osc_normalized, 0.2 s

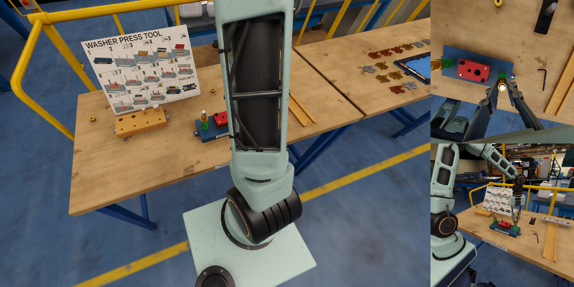R 429 -192 132, -1 0 -100, 50 -87 0, 22. Base. Camera -15 111 625, 50 -18 -85, -34 -94 0

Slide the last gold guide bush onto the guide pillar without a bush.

[0.000, -0.001, -0.035, 0.000, 0.000, 0.000, 0.80, 0.000, 0.000, 0.000]
